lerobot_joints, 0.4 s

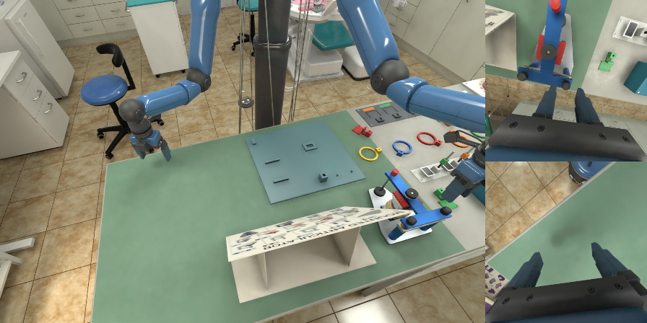R joints 24 16 93 0 -109 -24, 492 -396 66, 0 0 -100, 0 100 0, 94. L joints 31 49 61 0 -106 -4, 621 535 201, 6 4 -100, -44 90 1, 37. Torso joints 733. Base. Camera 1016 54 761, -61 -13 -79, -15 99 -4
{"right_j1.pos": 23.7, "right_j2.pos": 16.4, "right_j3.pos": 92.8, "right_j4.pos": 0.0, "right_j5.pos": -109.2, "right_j6.pos": -23.7, "right_grip.pos": 100, "left_j1.pos": 30.5, "left_j2.pos": 49.5, "left_j3.pos": 60.6, "left_j4.pos": -0.2, "left_j5.pos": -105.7, "left_j6.pos": -4.2, "left_grip.pos": 39, "t1.pos": 733.4, "forward.pos": 0.0, "left.pos": 0.0, "turn_left.pos": 0.0}

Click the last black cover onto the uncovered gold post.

{"right_j1.pos": 23.8, "right_j2.pos": 16.3, "right_j3.pos": 92.8, "right_j4.pos": 0.0, "right_j5.pos": -109.2, "right_j6.pos": -23.8, "right_grip.pos": 100, "left_j1.pos": 30.5, "left_j2.pos": 32.1, "left_j3.pos": 92.6, "left_j4.pos": 0.8, "left_j5.pos": -110.1, "left_j6.pos": -5.1, "left_grip.pos": 85, "t1.pos": 733.3, "forward.pos": 0.0, "left.pos": -0.2, "turn_left.pos": 0.0}
